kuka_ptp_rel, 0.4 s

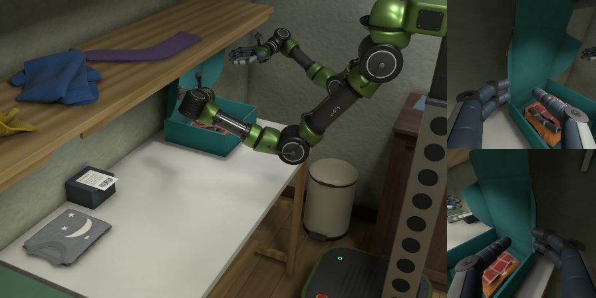R joints 18 28 87 82 -101 28, 721 -194 261, 77 61 -21, 63 -77 6, 33, tips 0 -25 145, 12 24 146, -12 25 146. L joints 16 29 85 82 -101 27, 726 176 261, 75 -63 -21, -65 -76 -6, 34, tips 0 26 145, 12 -25 146, -12 -25 146. Torso joints 557. Base. Camera -144 1739 1040, 37 -79 -49, -90 -44 3

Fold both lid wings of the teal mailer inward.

R: PTP_REL {A1 -1.94, A2 5.06, A3 -5.66, A4 -1.48, A5 2.34, A6 -0.87}
R: GRIP(22.6)
R: SET_thumb({thumb_x 0.0, thumb_y 3.1, thumb_z -0.8})
R: SET_index({index_x 0.0, index_y -4.3, index_z -1.6})
R: SET_middle({middle_x 0.0, middle_y -4.8, middle_z -0.5})
L: PTP_REL {A1 -1.91, A2 5.11, A3 -5.74, A4 -1.35, A5 2.05, A6 -0.51}
L: GRIP(14.7)
L: SET_thumb({thumb_x 0.0, thumb_y -6.9, thumb_z -1.7})
L: SET_index({index_x 0.0, index_y 5.2, index_z -1.4})
L: SET_middle({middle_x 0.0, middle_y 5.9, middle_z -1.4})
